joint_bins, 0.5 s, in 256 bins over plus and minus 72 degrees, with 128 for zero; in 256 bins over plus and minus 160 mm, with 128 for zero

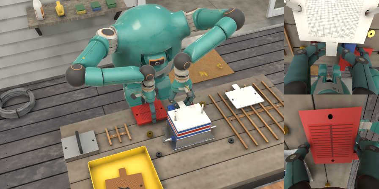R joints 114 65 -83 131 -88 79 91, 383 -121 25, 0 1 -100, -100 0 0, 113, tips 0 -65 147, 12 65 148, -12 65 148. L joints 143 43 -102 97 -64 73 -14, 476 0 116, 2 1 -100, 0 -100 -1, 30, tips 0 23 146, 12 -23 146, -12 -23 146. Torso joints 370. Base. Camera 1437 -438 1146, -71 19 -68, 31 95 -5

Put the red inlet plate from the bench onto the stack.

146 132 139 123 152 139 123 200 128 128 128 128 128 128 128 128 128 133 143 129 143 130 131 129 67 128 130 128 128 128 129 128 128 128 129 128 128 128
